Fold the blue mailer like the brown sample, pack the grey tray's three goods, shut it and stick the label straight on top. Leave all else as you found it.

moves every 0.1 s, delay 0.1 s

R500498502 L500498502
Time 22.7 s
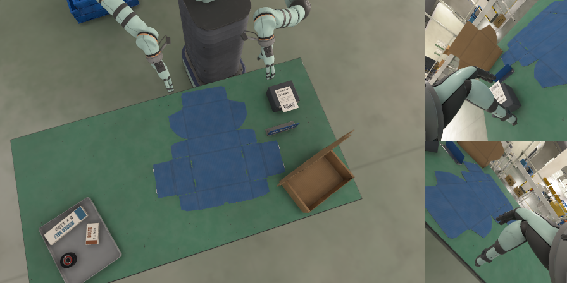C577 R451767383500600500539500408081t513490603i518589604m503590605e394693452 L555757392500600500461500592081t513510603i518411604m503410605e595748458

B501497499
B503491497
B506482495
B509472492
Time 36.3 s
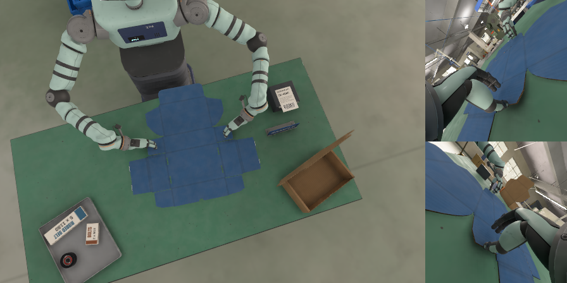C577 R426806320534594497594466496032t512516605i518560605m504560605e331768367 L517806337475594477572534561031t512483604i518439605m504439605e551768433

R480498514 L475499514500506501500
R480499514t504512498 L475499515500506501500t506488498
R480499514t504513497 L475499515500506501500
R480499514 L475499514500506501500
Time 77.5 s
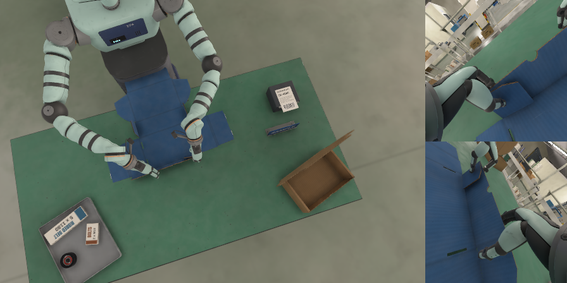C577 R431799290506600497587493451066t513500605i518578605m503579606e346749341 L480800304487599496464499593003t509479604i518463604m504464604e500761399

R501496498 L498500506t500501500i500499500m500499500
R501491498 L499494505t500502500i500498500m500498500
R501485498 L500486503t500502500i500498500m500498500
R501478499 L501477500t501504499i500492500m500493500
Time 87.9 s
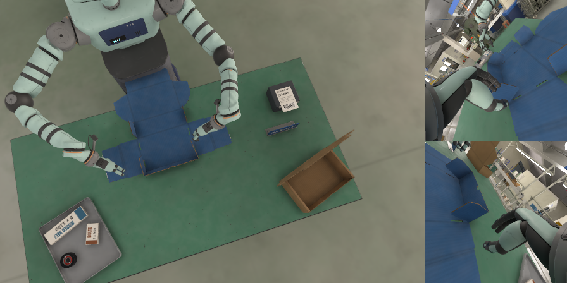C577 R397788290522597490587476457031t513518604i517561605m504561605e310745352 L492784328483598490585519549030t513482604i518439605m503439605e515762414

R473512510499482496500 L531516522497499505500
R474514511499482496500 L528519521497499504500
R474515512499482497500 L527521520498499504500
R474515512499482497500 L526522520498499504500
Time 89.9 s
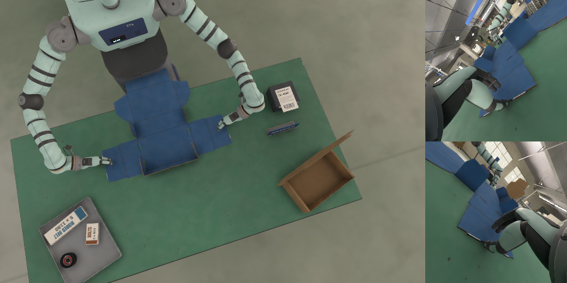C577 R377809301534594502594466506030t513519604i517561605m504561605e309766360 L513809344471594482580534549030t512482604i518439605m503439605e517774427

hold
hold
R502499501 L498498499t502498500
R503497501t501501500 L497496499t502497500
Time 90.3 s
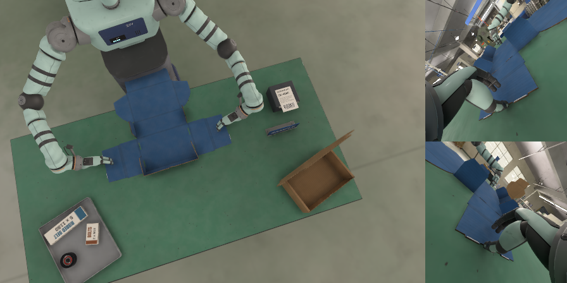C577 R378808301534594502594466506032t512517605i517561605m504561605e309766359 L512808344471594483580533550032t512484604i518439605m503439605e517774427

R503494501 L497493499
R502492502t501503500 L498491501t502496500
R503490500500499500500 L498490504499498501500t502495500
R504490497500497500500t501505500 L497491506499497500500t502494500
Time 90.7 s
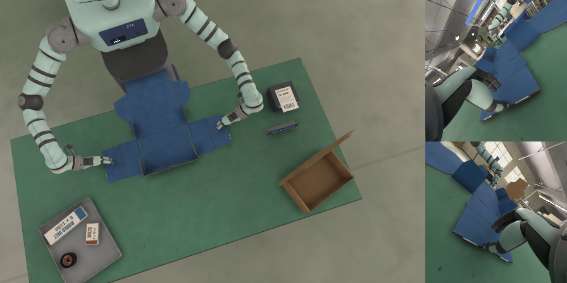C577 R379807301534594502594466506034t512514605i517561605m504561605e308766359 L511806343471594482580534550033t512485605i518439605m503439605e518774427

R506491495500497499500t501506499 L497492507500497500500t502493499
R506492495500497499500t501507499 L496492506500497501500
R506489497t502509499 L495490503t502492499
R507487501 L494487500
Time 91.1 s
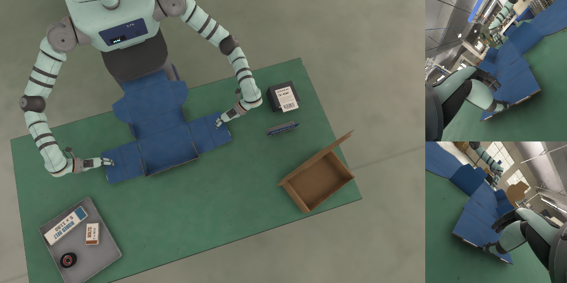C577 R381803298534594504593466510035t512513605i517561605m504561605e312764356 L510803346472594481578534553034t512486605i518439605m503439605e519775432

R507486504t503511498 L492486499t502490499
R508486504t503513498 L491486498t502489498
R511485505t504515498 L489486497t503487498
R513486506t504515498 L488486496t504486498
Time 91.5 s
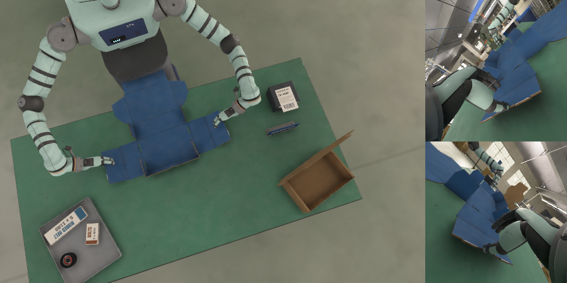C577 R384797299534594504594466510036t511512605i517561605m504561605e312761355 L507797345472594481578534553035t511487605i518439605m503439605e521773433

R515487506t505517497 L486487495t504485498
R516489507t505518497 L485490494t505484497
R513494505t506519497 L488494495t505483497
R509500503t506518497 L493499497t505483497
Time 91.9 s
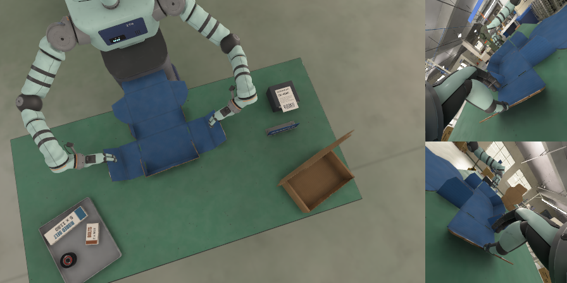C577 R389791301533594503594467511031t511517604i517561605m504561605e312759354 L502791343473594481578533553031t512483604i518439605m503439605e521772431

Rt506515497 L496503498t505486497
hold
Rt503502500 Lt503498500
Rt501495503 Lt501503502
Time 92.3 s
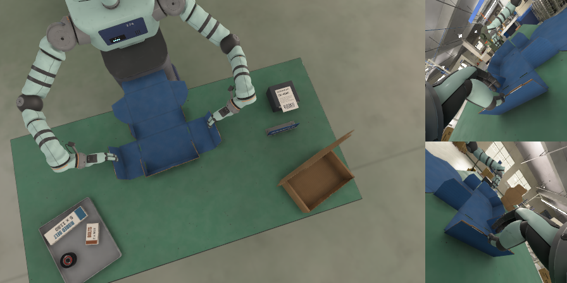C577 R390791301534594504593466510014t516534600i517561605m504561605e313760354 L502791343472594481578534553016t515468600i518439605m503439605e521772431

Rt499491504 Lt500508503
R495506499t499481505i500505500m500505500 L505506503t499517504i500494500m500494500
R486512496t499471504i500511500m500511500 L513511506t499526504i500489500m500488500
R485513495501498498500t499463502i500515500m500515500 L515513506499502502500t501532501i500484500m500484500
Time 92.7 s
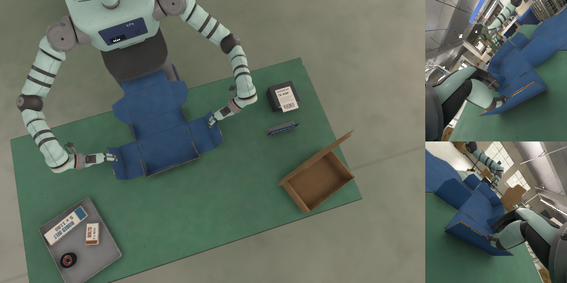C577 R386793300534594504593466510034t514519604i517566606m503566605e312760355 L505793344472594481578534553038t513484604i518434605m503434606e521772432

R488509497501497495500t501464497i500517500m500517500 L513508506497503505500t502532497i500483500m500483500
R487503498501496492500t499478497i500516499m500517500e506512502 L512503507496504506500t500521497i500486500m500483500
R486502500501495491500t499492499i500512499m500513500e510515501 L511502509495505507500t498508498i500491499m500488499
R489502500501496489500t499501501i500507499e513517501 L508502507493504510500t498499500i500494498
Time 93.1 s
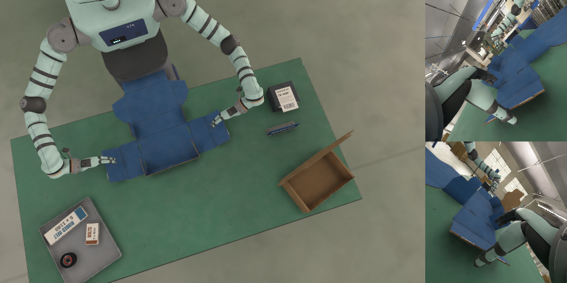C577 R382796298542590508589457514081t514487602i518585605m503585606e313764355 L509796346464591478577542548081t514513602i518415605m503415606e520773432

R494502500502498486500t499503501e516519502 L505503504492502513500i500496499
R498503500503499487500e516516501 L502502502494501511500m500499500
R500502501502499491500 L500501501496501507500
R501500501501500495500e509507499 L499500500497500504500
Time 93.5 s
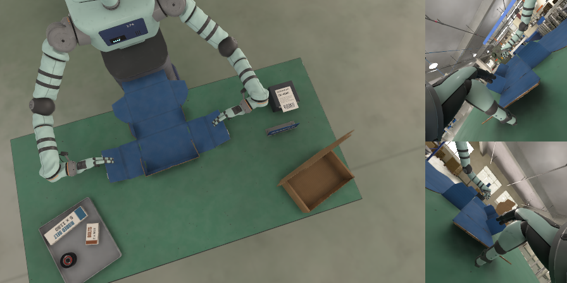C577 R380797298559580512578440516081t513489603i518589604m503589606e319772357 L511797347448580471570559539081t512511603i518410604m503410605e518776430

R501499502501500497500 L499499500498500503500
R500498502501500497500e508506499 L499499501499500503500
R500498501500500497500e509506500 L499499501499500503500e493504494
R501500501500500497500e509505499 L499500501498500503500
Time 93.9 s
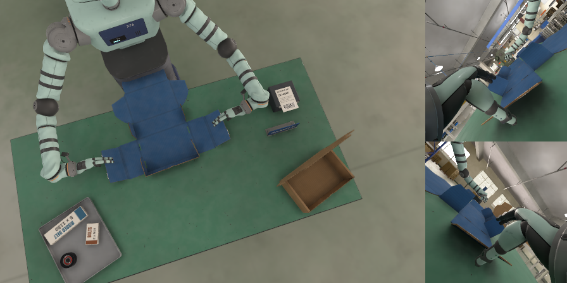C577 R381797298563577513575436515081t513489603i518589604m503589606e321775357 L511797346444577469567564538081t512511603i518411604m503410605e516778429

R500500501501500497500e508504499 L499499501498500502500
R500499502501500497500e508504499 L499499501499500502500
R500499502500500497500e508503499 L499499501499500503500
R500499501500500497500e508503499 L499499501498500503500e494503493
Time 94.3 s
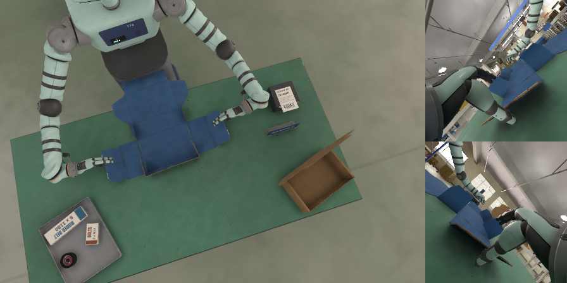C577 R381797298566574513572433515081t513490603i518589604m503589606e323777357 L510797346441574467564567537081t512511603i518411604m503410605e515778429

R501499502501500497500e508504499 L499499501498500502500e493505493
L498499501499500502500
hold
hold
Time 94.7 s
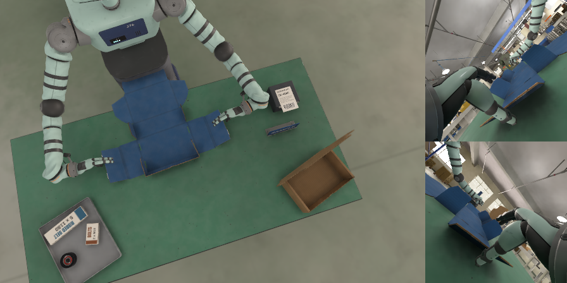C577 R381797298568572514571430514081t513490603i518589604m503589606e324778358 L510797346439572466562570535081t512511603i518411604m503410605e514780428

hold
hold
R500499501
L499499500
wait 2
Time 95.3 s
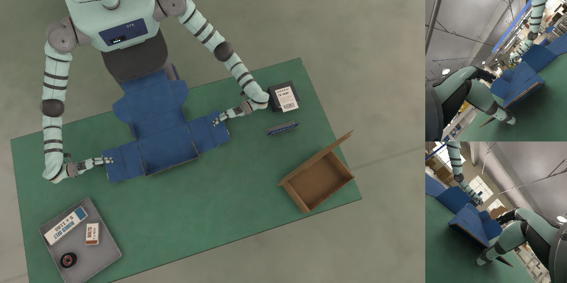C577 R381797298568572514571431514081t513490603i518589604m503589606e325778358 L510797346439572466562570535081t512511603i518411604m503410605e513780427

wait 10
R501498502 L498498501
R507495505e505505502 L491495499
R514493509e508510505 L484493496
R517491510 L481491495
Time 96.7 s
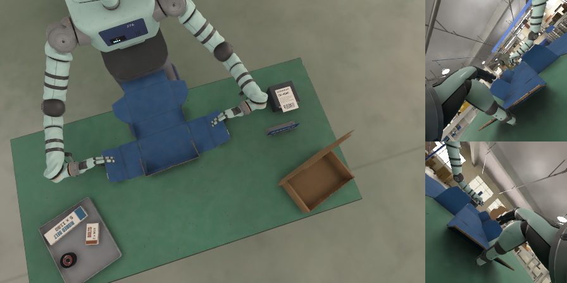C577 R383797300568572514571431514081t513490603i518589604m503589606e325779358 L507796345439572466562569536081t512511603i518411604m503410605e513781428

R517489509 L481489496
R517489508 L481489495
R518489508 L482489494t501498501
R519490508t501502501 L481490494
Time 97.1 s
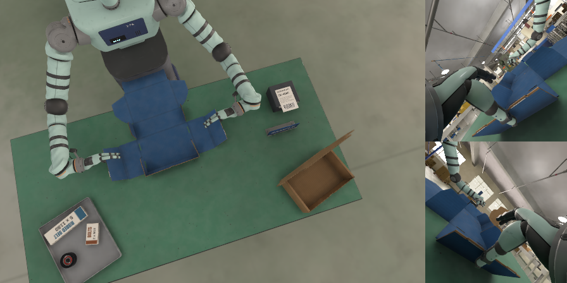C577 R391792303568572514571431514081t512488603i518589604m503589606e326782360 L499792343440572466563569536081t512512602i518411604m503410605e511783428

R520492508 L480492493
R521495509t502503501 L479495493t501497501
R522498509 L477497493
R522500509 L477500493
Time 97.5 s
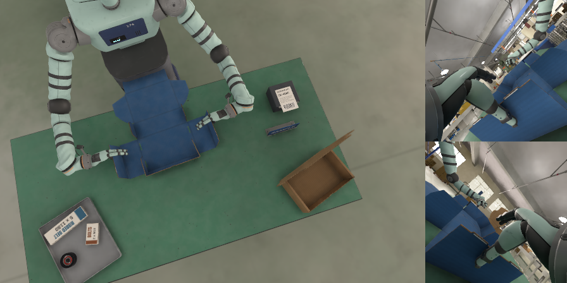C577 R401790306568572514571431514081t513488602i518589604m503589606e329785361 L490790339440572466563569536081t512512603i518411604m503410605e508785427

R519502509 L480502494t502496501
R509504505500500500500t501503501 L491504497500500499500t502496501
R498506500499500502500 L502506501501500498500
R490511497499500505500t503502501 L509510504503500495500
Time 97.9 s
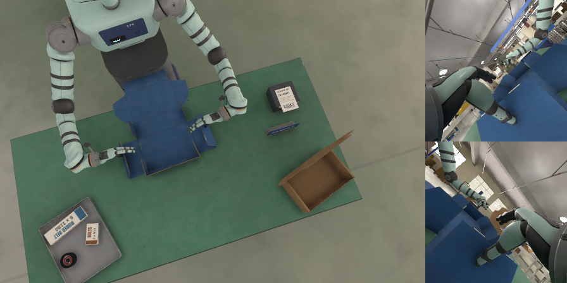C577 R405792308566573514572432515081t513492604i518589604m503589606e331786362 L486792337441574467564568536081t513510603i518411604m503410605e506787426

R486515496499500507500t501500500 L513514506504500494500
R489517497499500506500t501499500 L511517505503500495500
R495518498 L505518503
R498516499t500499500 L502517502t501500499
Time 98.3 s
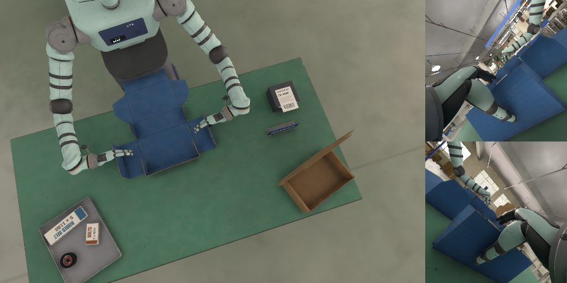C577 R400799306561579513577438515081t514490604i518589604m503589606e330785361 L490798339446579470569562539081t513508604i518411604m503410605e508786427

R499513501 L500514501
R500507502500500499500t499500500 L498507500499500502500t501498500
R501500502500500497500 L497500500498500503500
R504499503501501494500 L495498499497499504500
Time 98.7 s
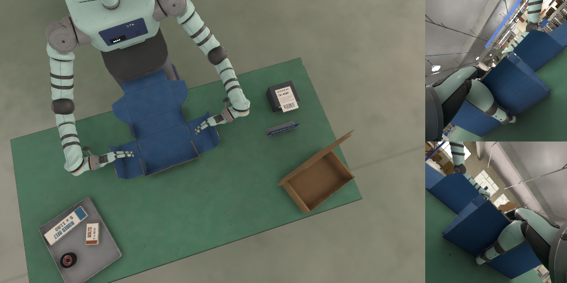C577 R400803306562578513576437515081t513489603i518589604m503589606e331786362 L490803339445577469568563538081t514509603i518411604m503410605e506787426

R506499503501501493500t499500500 L493498498497499506500
R506500503501500495500 L494498499498500505500
R504502502t500506502 Lt501495501
Rt501509503
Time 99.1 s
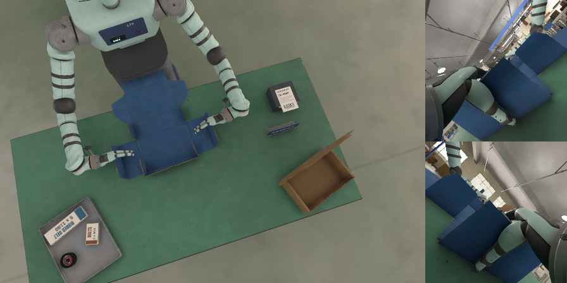C577 R402802307566574513573433514081t512483600i518589604m503589606e332787363 L489803339441574467564567537081t512511602i518411604m503410605e505788426

Rt501510504
Rt501512504
Rt501513504
Rt501514505
Rt502515505 Lt502495501
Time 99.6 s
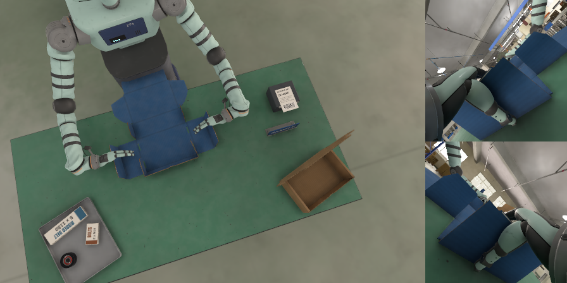C577 R401802307565575513573434514081t512484601i518589604m503589606e332787363 L489803339442574467565567537081t512511602i518411604m503410605e505788426

Rt502516505
Rt502516505
Rt502517505
Rt502518505 Lt502495501
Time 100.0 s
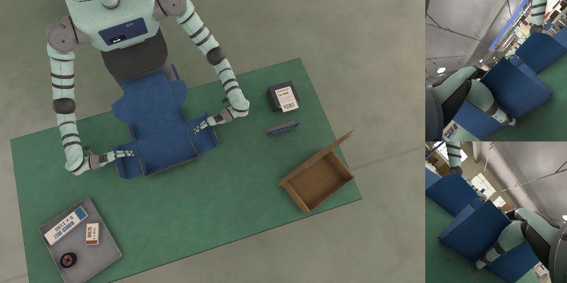C577 R401802307565575513573434514081t512485602i518589604m503589606e332787363 L489803339442574467565567537081t512511602i518411604m503410605e505788426

Rt502518505
Rt502519505
R505498502t502520505 L496497499
R504492503500500498500 L494491498499500501500
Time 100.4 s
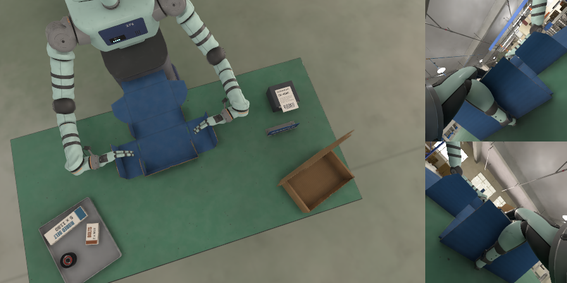C577 R401802307565575513573434514081t512487602i518589604m503589606e332787363 L489802339442574468565567537081t512512602i518411604m503410605e505788426

R505486504500500501500t503520505 L491486498500500498500t503494501
R507484505499500505500t503520505 L489484498503500495500
R511484505498500509500t504520505 L486484497505500492500
R515486506497500513500 L484486495507500488500
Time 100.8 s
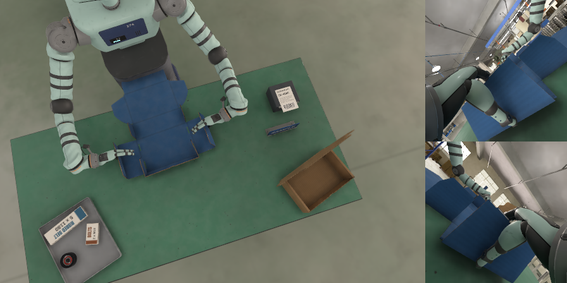C577 R402798307559580512578440516081t511489603i518589604m503589606e330786362 L487798338447580470569560539081t512512602i518411604m503410605e506787427

R517488506497500515500t505519504 L483488493508500486500t503493502
R518490507498500516500t506519504 L482489493508500486500
R520490508498500516500 L481491493508500487500
R522491508497500516500 L480492492508500486500
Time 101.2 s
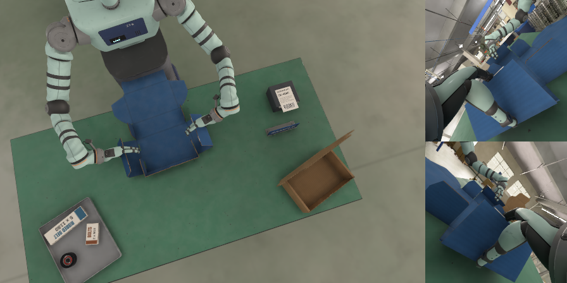C577 R408792309534594507592465518081t511490603i518589604m503589606e330777355 L480792335470594483582535546081t512514601i518411604m503410605e510778421

R522493508497500514500t507519504 L479493492508500487500t503491502
R523494509498500511500t507518504 L478493492506500490500t503490503
R519496508499501507500 L482495494504500494500
R511500505500501503500 L490499497
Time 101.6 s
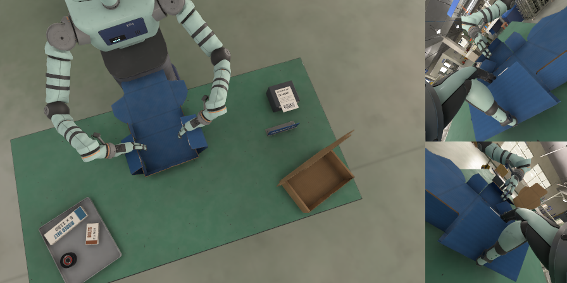C577 R415789311516599503597484520081t512491604i518589604m503589606e335771351 L474790333486599492586516548081t513513602i518411604m503410605e510772414

Rt507516503 Lt503491502
Lt503491502
R502503502t507515503
R497505500502500495500t503512501i500492501m500496499 L503503502498499503500t501486503i500504501m500505500
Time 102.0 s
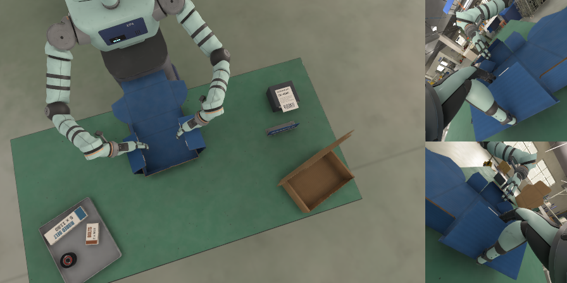C577 R416789312513599502597487519081t512492604i518589604m503589606e336769349 L473789332488599493587514548081t513511602i518411604m503410605e509770412

R485508496503500489500t501513501i500487501m500490500 L514507507495500509500t500483502i500510501m500511500
R475510493503500484500t501514501i500486501m500488500 L524509511493500514500t500481502i500512501m500512500
R470509491504501482500t501508501i500488500m500488500 L530509513492500516500i500512500m500512500
R468506490504501482500t502500501i500488500m500488500 L532506513491500516500t501483501i500511500m500512500
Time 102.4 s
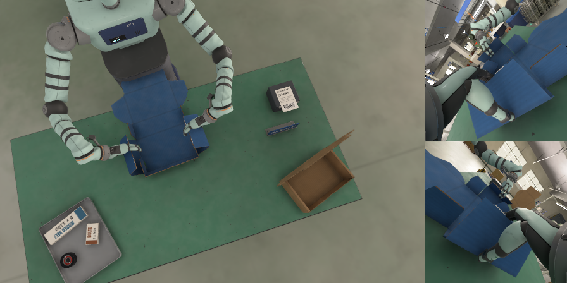C577 R407792309531595506593468518064t511498604i518573606m503576605e329775354 L482791336473595485583531546064t512501604i518424606m503423605e512776421

R465500490504500482500i500489500m500488500 L533500514490500517500t501494501i500511500m500512500
R464490494503500486500i500495500m500488500 L530490519493500512500t500504500i500511500m500512500
R466476505500500499500t500499500i500495500m500495500 L522477527499500500500t500496500i500502500m500501500
R473469517495500509500i500499500m500498500 L510469530502499490500t500501500i500501500m500501500e519487519
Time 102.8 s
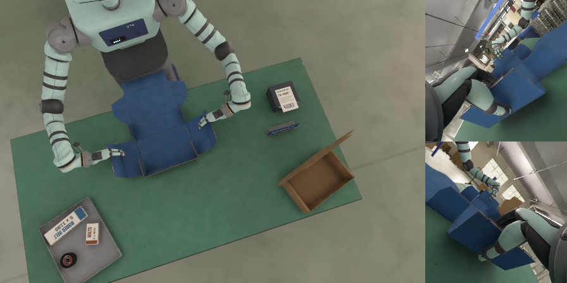C577 R393788307546589509587454517055t513496605i517563606m503563605e320776359 L494788343460589477578546543046t513495605i518436606m503436605e517778430

R488474528490501512500t500505501i500496500 L491474530501499485500t500494500i500503500m500503500
R501481535487501512500t500500499i500499500m500499500 L477481527498499483500t500491500
R508486538486500511500t500505500i500499500m500498500e486496507 L470486523496500483500t500494499i500504499m500502499
R514491536486499510500t500509499m500498500 L466491518496501483500t501484497i499512497m500506498
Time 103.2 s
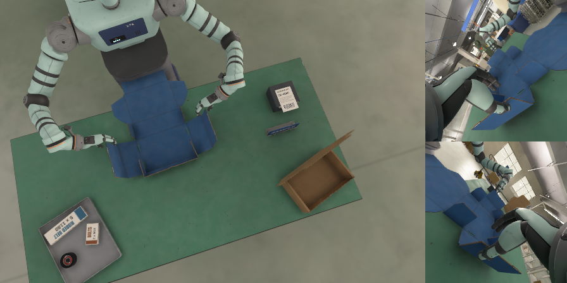C577 R390779318531595494593471522051t513498605i517561606m503563605e310772362 L489779354480595475585529544037t513488605i518438606m503438605e521775437

R523497531486498510500t500511500 L462497509497502483500t500497500i500501500m500501500
R531503527487497511500t500510500 L459502500497503483500t500497500i500501500e494499479
R534506523488496510500t500512500 L459506495497504484500t499502501i500495501e489500472
R529505518490497508500t500505499i500496499m500498499 L466506495498503487500e489499474
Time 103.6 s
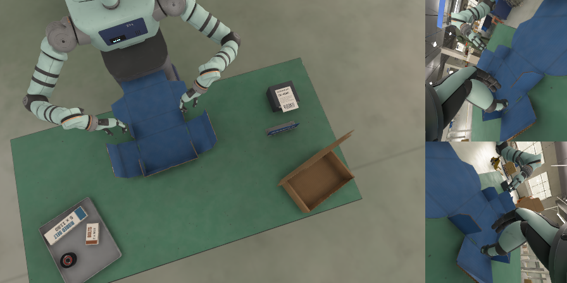C577 R401780330516595474596492529039t513510605i517561606m504561605e311770360 L473779356505595470591508540027t513481604i518443605m503440605e522773435

R516501511494498504500t500501500i501500500m500499500 L481502498498502493500
R504499505498499501500t500504500i500501500
Rt500508499i500497499m500499500
Rt500501500i500501500m500501500
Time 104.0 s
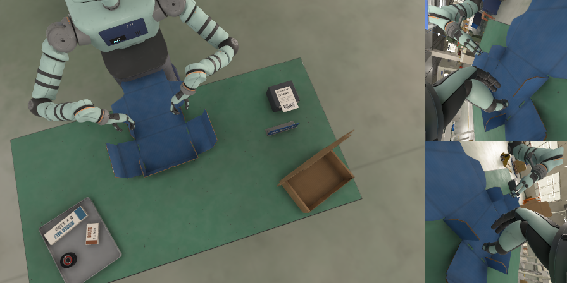C577 R406781334511594467595500531030t513517604i518559605m504560605e317770356 L466781355513594468593500538029t512482604i517440605m503440605e519773428

Rt500501500m500501500
hold
R499500500
L500499501
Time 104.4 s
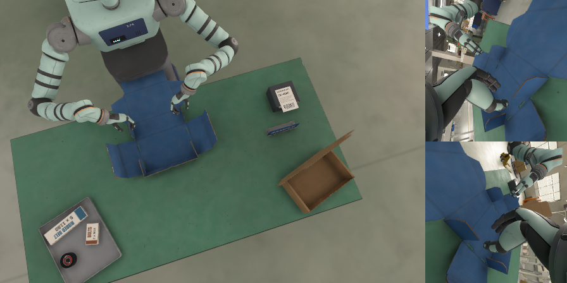C577 R406781333511594468595500531030t513518604i518560605m504561605e317770356 L466781355513594468593500538029t512482604i517440605m503440605e519773428

hold
hold
R500513500 L500513499
R501526499 L500526498
R501526500 L500527499
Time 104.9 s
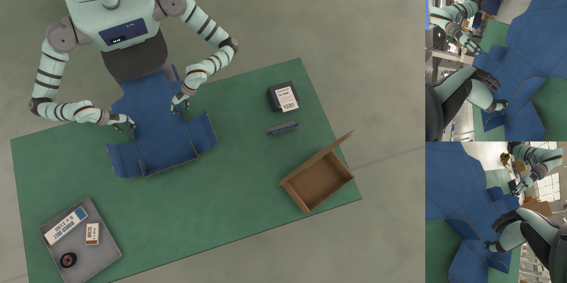C577 R406785333511594468595500531030t513518604i518561605m504561605e317774358 L466785354513594468593500538029t512482604i517440605m503440605e517777430

R500522501e503517510 L500522500
R499520501e503516510 L500519501
R499517501e502513509 L499517501500500500500
R500509501 L500510501
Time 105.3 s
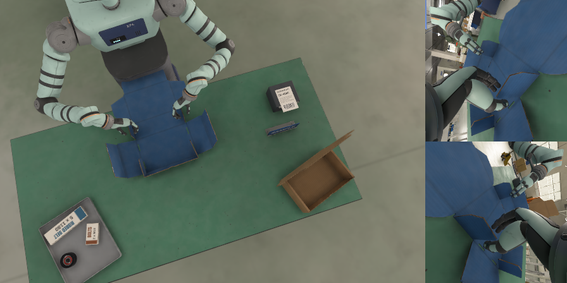C577 R406796333511594468595500531030t513518604i518561605m504561605e318780363 L466795354512594468593500538029t512482604i517440605m503440605e514783433

R500502501
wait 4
L499498501
R500498501
hold
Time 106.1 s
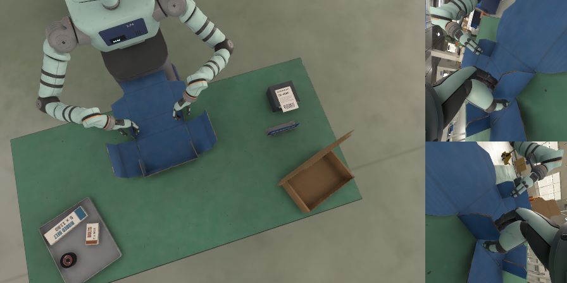C577 R406797333511594468595500531030t513518604i518561605m504561605e318781363 L466797354513594468593500538029t512482604i517440605m503440605e514783434

hold
Rt500503500i500497500m500497500 Lt500497500i500502500m500502500
R499498501t500505500i500495500m500495500 Lt500494500i500504500m500504500
Ri500495500m500495500 Lm500504500
Rt500504500i500495500m500495500 Lt500495500i500504500m500504500
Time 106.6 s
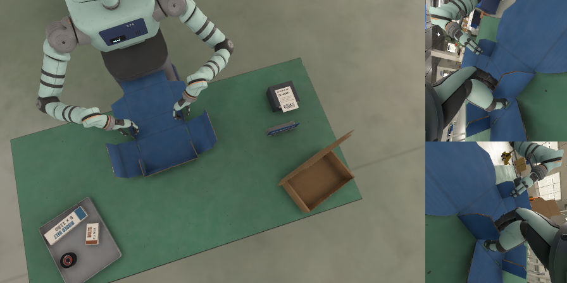C577 R406797333511594468595500531022t513522604i518556605m504556605e318781363 L466797354513594468593500538022t512477604i517443605m503443605e514783434

Rt500504500i500495500m500495500 Lt500496500i500504500m500504500
Rt500504500i500495500m500495500 Lt500496500i500504500m500504500
Rt500504500i500495500m500495500 Lt500496500i500504500m500504500
Rt500504500i500495500m500495500 Lt500496500i500504500m500504500
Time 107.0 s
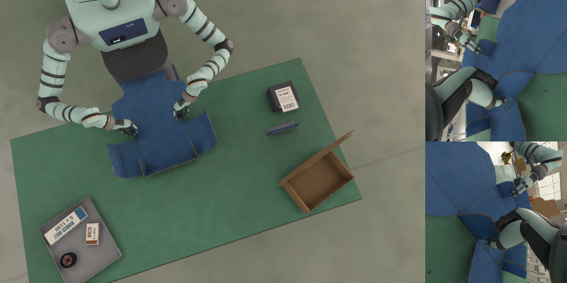C577 R406797333511594468595500531012t513526604i518550605m504550605e318781363 L466797354513594468593500538012t513473604i517448605m503448605e514783434

Rt500504500i500495500m500495500 Lt500496500i500504500m500504500
Rt500504500i500494500m500495500 Lt500496500i500505500m500505500
Rt500504500i500494500m500495500 Lt500496500i500505500m500505500
Rt500504500m500496500 Lt500496500i500505500m500505500
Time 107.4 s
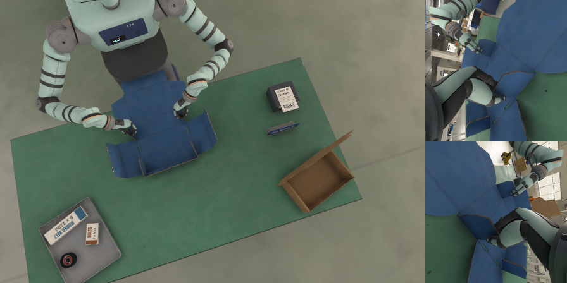C577 R406797333511594468595500531002t513530605i518544606m504545606e318781363 L466797354513594468593500538002t513468605i517453605m503453605e514783434

Rt500503499m500499499 Lt500495500i500505500m500505500
Rt501512496i499492497m500497498 Lt501493497i500504498m500502499
R500499501t502519491i498487494m500494496 Lt502485493i499508495m501503497
Rt502521490i498486493 Lt503478489i499512493m501506496
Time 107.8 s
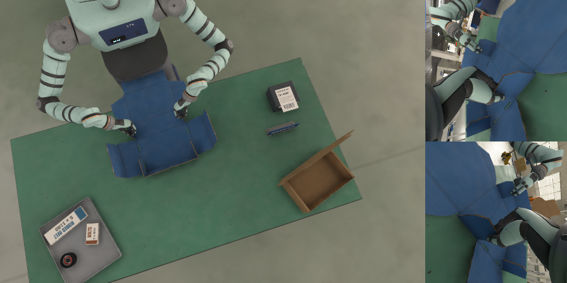C577 R406797333511594468595500531000t513532604i517543606m503544605e318781363 L466797354513594468593500538000t513467604i517456605m503455605e514783434

Rt502521491i500486493m501493496
Ri500485493 Lt502481492
Ri499486494m501493497
hold
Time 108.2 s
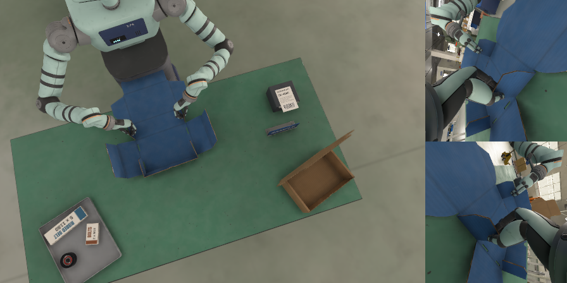C577 R406797333511594468595500531000t513533604i518543606m504543605e318781363 L466797354513594468593500538000t513466604i517456605m504455605e514783434

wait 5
R501498499 L501498500
R503498497 L502498498
R508499492500499500500 L505499494501499500500
R511499488502498501500 L507499491502498500500
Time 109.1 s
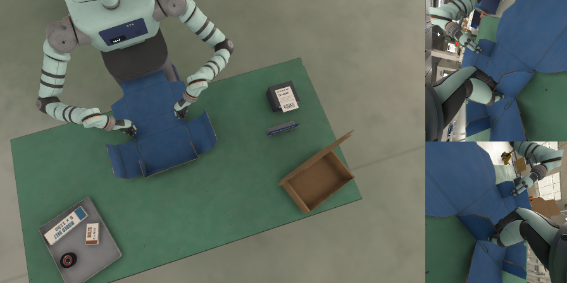C577 R407797332511594468595500531000t513533604i518542606m504543605e320781362 L467797353513594468593500538000t513466604i517455605m504455605e514783433

R509500489506498503500 L506499490506499502500
R506501490511499504500 L503500490511500505500
R505500491515499505500 L503500490514501506500e496489478
R505500490516499506500 L503500489516501506500
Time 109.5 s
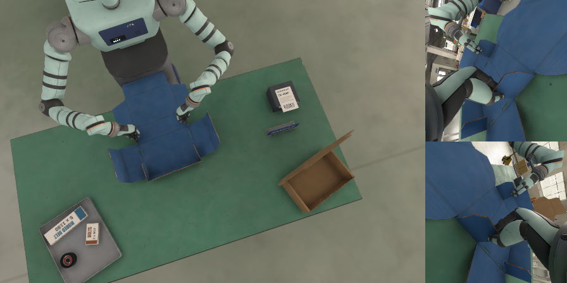C577 R411797327507598480594500534000t513533604i518542606m504543605e326776355 L469797349508598480592500539000t513466604i517456605m504455605e514778426

R506501489517499506500 L503500488517501507500
R506502488517499506500 L503501488517502507500
R506503488517499507500 L504503487516502506500
R505504489516499507500 L504504487515501506500
